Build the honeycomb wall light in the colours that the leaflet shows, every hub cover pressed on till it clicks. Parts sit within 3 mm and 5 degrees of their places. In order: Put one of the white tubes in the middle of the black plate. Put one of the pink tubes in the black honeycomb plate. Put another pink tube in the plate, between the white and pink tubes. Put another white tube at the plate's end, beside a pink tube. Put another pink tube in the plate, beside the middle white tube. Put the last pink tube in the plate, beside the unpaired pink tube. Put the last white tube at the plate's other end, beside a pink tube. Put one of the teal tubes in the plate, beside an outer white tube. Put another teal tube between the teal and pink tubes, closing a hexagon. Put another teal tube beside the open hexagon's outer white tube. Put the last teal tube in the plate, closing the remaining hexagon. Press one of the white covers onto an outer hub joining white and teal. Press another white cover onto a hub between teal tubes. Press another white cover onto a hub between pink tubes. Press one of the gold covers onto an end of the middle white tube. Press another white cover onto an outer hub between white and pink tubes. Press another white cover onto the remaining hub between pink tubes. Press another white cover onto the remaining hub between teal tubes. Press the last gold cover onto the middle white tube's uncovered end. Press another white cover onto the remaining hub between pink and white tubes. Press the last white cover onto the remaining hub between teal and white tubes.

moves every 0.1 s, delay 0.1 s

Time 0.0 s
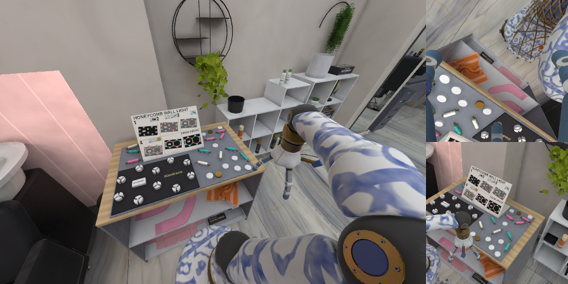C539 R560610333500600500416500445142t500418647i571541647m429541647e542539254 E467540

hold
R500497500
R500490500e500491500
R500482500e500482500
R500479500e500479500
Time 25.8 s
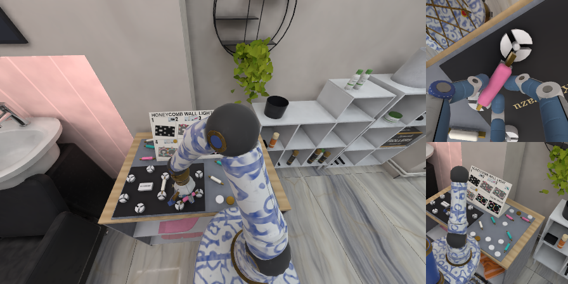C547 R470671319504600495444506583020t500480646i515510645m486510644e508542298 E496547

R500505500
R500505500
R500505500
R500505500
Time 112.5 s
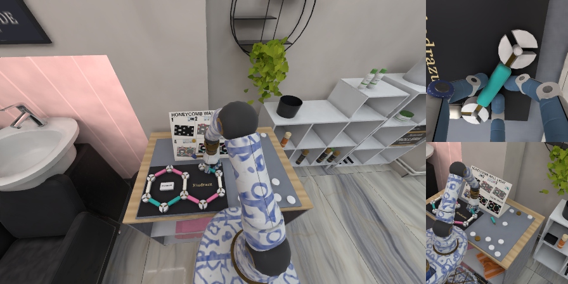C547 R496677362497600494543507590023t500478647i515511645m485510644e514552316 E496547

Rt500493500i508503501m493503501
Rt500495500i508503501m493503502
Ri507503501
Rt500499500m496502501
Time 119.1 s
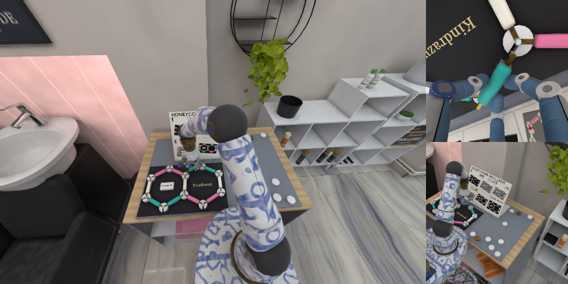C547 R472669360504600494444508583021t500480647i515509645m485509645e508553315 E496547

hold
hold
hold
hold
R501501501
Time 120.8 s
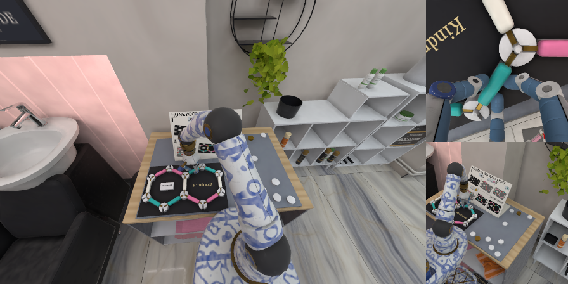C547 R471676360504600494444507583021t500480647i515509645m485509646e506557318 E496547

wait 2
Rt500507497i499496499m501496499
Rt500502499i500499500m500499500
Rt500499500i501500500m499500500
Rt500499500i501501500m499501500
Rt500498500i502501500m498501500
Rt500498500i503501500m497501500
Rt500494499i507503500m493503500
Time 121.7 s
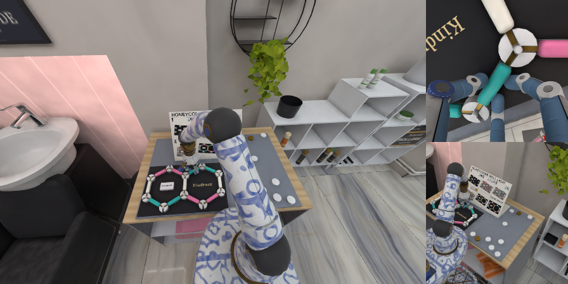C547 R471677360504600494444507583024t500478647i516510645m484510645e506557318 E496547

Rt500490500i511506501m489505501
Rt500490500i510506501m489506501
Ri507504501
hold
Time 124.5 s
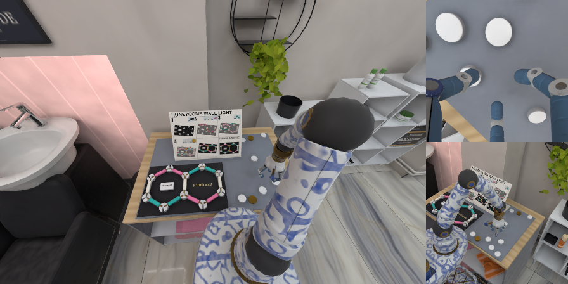C547 R576665345500600499443500582051t500466647i529517646m471517647e555540298 E496547

R522519497
R509520499
R502513500
hold
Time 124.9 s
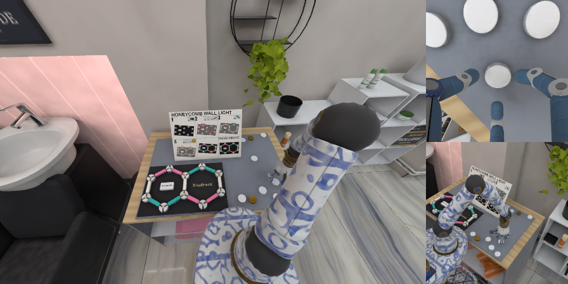C547 R587673343500600500443500582051t500466647i529517646m471517647e563544302 E496547

hold
hold
R500500500
R500502500
R500504500501500500500
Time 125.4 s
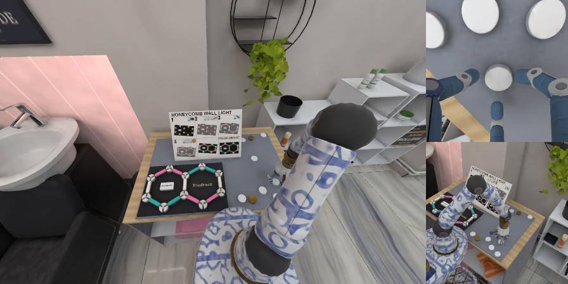C547 R587674343500600500443500582051t500466647i529517646m471517647e563545303 E496547

R499505500
R499505500
R500505500
R500505500
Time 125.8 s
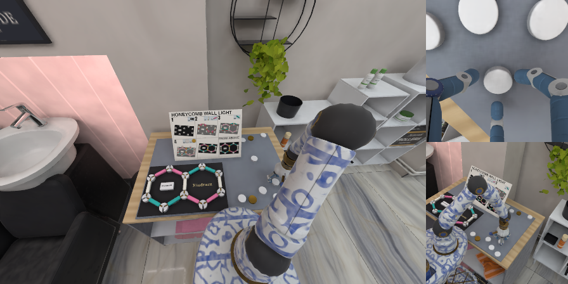C547 R587676343500600501443500582051t500466647i529517646m471517647e564546304 E496547

R499505500
R499505500
R500505500
R500505500
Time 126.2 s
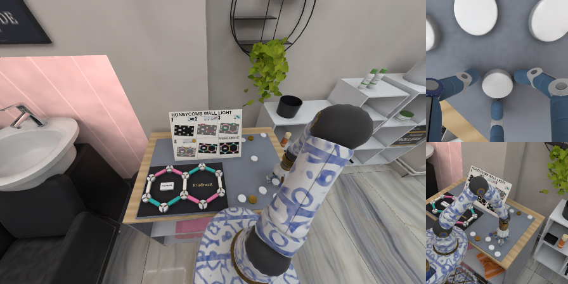C547 R586679343500600500443500582051t500466647i529517646m471517647e565547305 E496547

R499505500
R500500500
hold
hold
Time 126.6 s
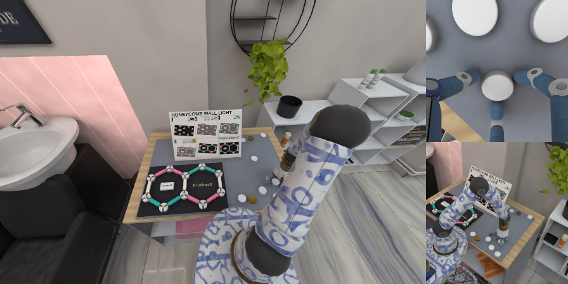C547 R586680343500600500443500582051t500466647i529517646m471517646e565548306 E496547

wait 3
Rt500503500i499499500m502499500
Rt500505500i497498500m504498500
hold
Rt500506500i497498500m504498500
Rt500506500i497498501m504497500
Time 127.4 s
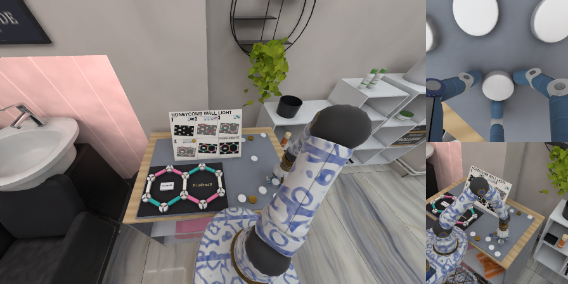C547 R587680343500600500443500582046t500469647i527516646m474515646e565548306 E496547

Ri497498500m504497500
Rt500506500i496498500m504497500
Rt500503499i497498499m503499499
Rt500508497i491495497m509495496
Rt500512495i485491494m515491493
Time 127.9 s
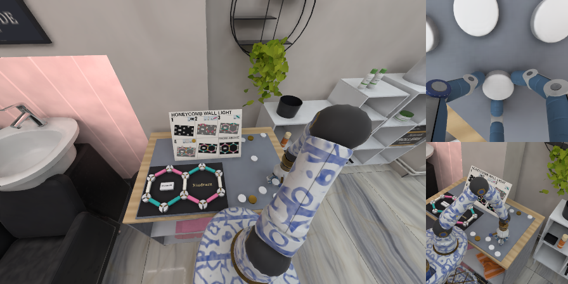C547 R587679343500600500443500582038t500474647i525514647m477514647e565547305 E496547

Rt500514494i483490492m517490492
R500500500
hold
hold
R499490500t500522490i473485485m527485485
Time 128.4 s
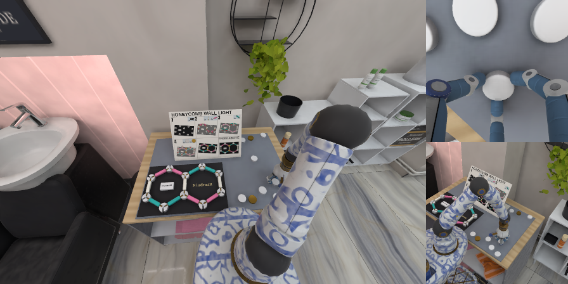C547 R586680343500600501443500582036t500475646i524514646m478513646e565548305 E496547

R498479500t500533481i461478471m539478470
R489471501500498500500t500535478i458476467m541476466
R478468503500496500500i458476466
R464478506500493500500
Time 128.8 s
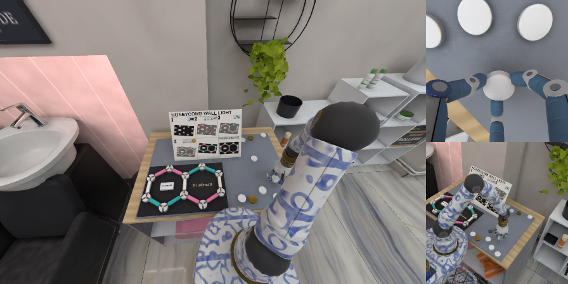C547 R583670343501600501441500581034t500477646i523514646m478512646e561543301 E496547

R451490508500491500500i458475466m541477466
R446497509500490501500t500532480
R446499508499489501500
R446500508499488500500
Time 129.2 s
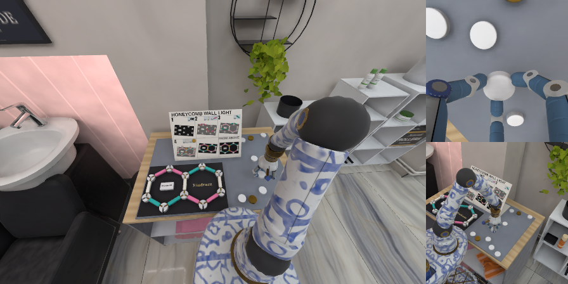C547 R562665347501600501431500572034t500478645i523515646m478512646e551538297 E496547

R445500509500488500500
R445500509500488501500
R446500508500489501500i459474466m542478465
R446500508500489501500
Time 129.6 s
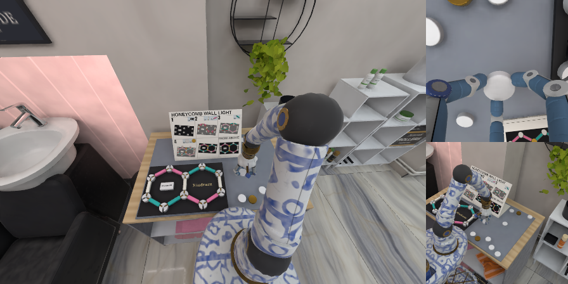C547 R534665351501600500417501557034t500478645i523515646m478513646e540539300 E496547

R447500508500490501500
R452501508500492501500
R459504506500494501500
R471508504501496501500
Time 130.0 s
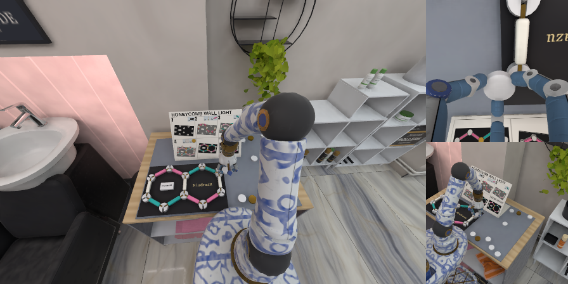C547 R515666354501600500411500546034t500478645i524514646m479513646e534540304 E496547

R484511503501498500500
R492508502
hold
R500500500500500501500
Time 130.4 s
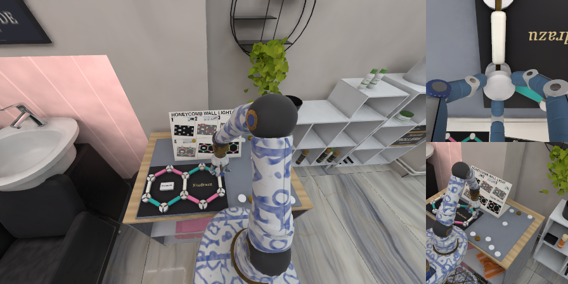C547 R508670355501600501410500544034t500478645i524514646m479513646e529543308 E496547

hold
hold
R502502499
R502505498
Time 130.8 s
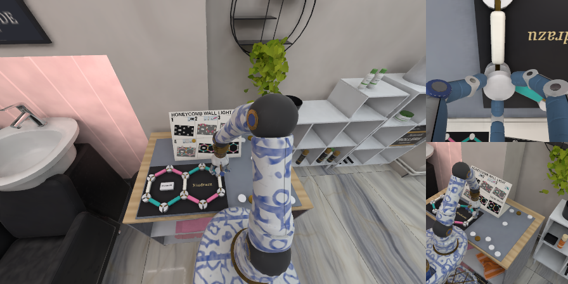C547 R508670355500600501410500544034t500478645i524514646m479513646e530543308 E496547

R501506499i457475465
R500506500
R500506500
R500506500
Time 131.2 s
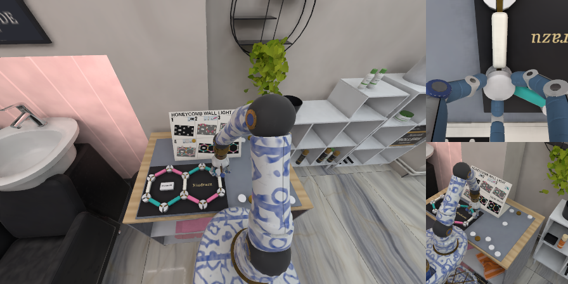C547 R509673354500600501410500544034t500478645i524514646m479513646e529544310 E496547

R500506500
R500506500
R500508500t500532481i458476466m541478466
R500509500
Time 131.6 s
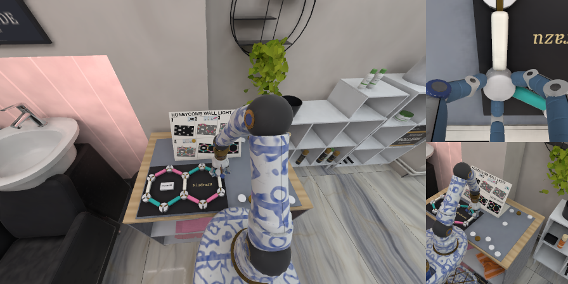C547 R508674355500600501410499544034t500477645i524514646m479513645e529545312 E496547

R500509500t500533479i458475467m540477468
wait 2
R501505499t500518492i476486488m523487488
R501501499t500500501i499500500m501500500
R500501500t500499500i501500500m500500501
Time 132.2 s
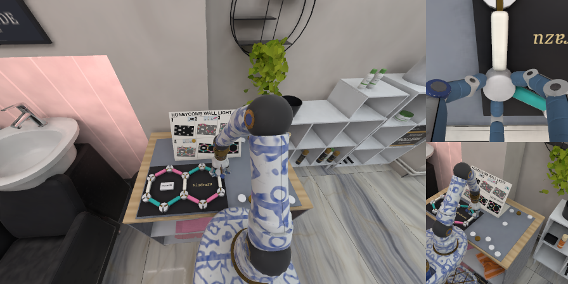C547 R508674355500600501410499543034t500477645i524514646m479512645e529545311 E496547

Rt500499500i501500500m499500500
Rt500499499i501500500m499500500
Rt500498500i501501500m499501500
Rt500493500i504503500m495503500
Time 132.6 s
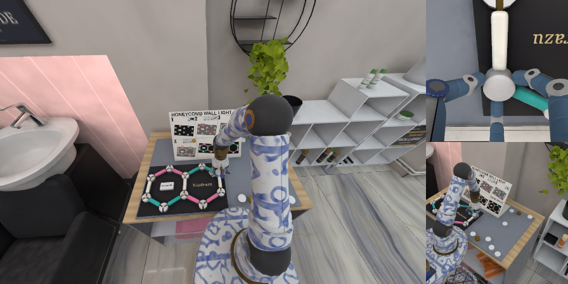C547 R508674354500600501410500544040t500474646i526515646m476514646e529545311 E496547

Rt500491500i505503500m494504500
Rt500494500i503501500
R501495500t500495501i503501501m496502501
R501486500t500495501i504502501m495503501
